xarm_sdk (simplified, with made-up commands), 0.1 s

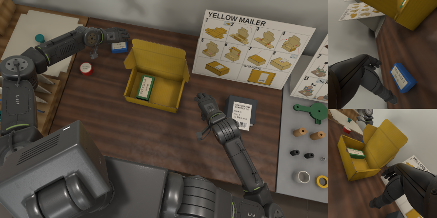R 397 -215 925, 18 10 -98, 85 49 21, 70, tips 13 -2 105, 18 80 105, 4 80 105, -10 81 102, -23 79 90. L 669 206 857, 44 16 -88, -34 94 0, 81, tips 12 10 103, 18 -89 104, 3 -90 105, -10 -90 102, -23 -87 86. Base. Camera 104 -131 1830, 28 6 -96, 20 -98 0
right.set_servo_cartesian([397.5, -214.5, 924.7, 168.0, 0.1, 120.2])
right.set_gripper_position(734)
right.move_thumb(12.8, -2.0, 104.6)
right.move_index(17.6, 80.2, 105.0)
right.move_middle(3.8, 80.4, 105.5)
right.move_ring(-10.3, 80.6, 102.0)
right.move_little(-23.5, 79.3, 89.8)
left.set_servo_cartesian([669.2, 206.4, 857.0, 179.9, 28.0, -160.0])
left.set_gripper_position(850)
left.move_thumb(12.2, 10.2, 103.2)
left.move_index(17.7, -89.2, 104.2)
left.move_middle(3.5, -89.7, 105.4)
left.move_ring(-10.4, -90.3, 102.1)
left.move_little(-23.4, -86.8, 86.3)
base.move(0.0, 0.0, 0.0)

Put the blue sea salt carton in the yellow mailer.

right.set_servo_cartesian([397.5, -214.6, 924.7, 168.0, 0.1, 120.2])
right.set_gripper_position(735)
right.move_thumb(12.9, -1.9, 104.6)
right.move_middle(3.8, 80.5, 105.5)
right.move_ring(-10.2, 80.7, 102.0)
right.move_little(-23.4, 79.5, 89.8)
left.set_servo_cartesian([668.8, 205.0, 821.9, 179.8, 28.1, -160.4])
left.move_thumb(12.2, 10.6, 103.9)
left.move_index(17.4, -88.6, 103.8)
left.move_middle(3.5, -89.9, 105.4)
left.move_ring(-10.8, -89.6, 102.5)
left.move_little(-23.6, -87.8, 85.4)
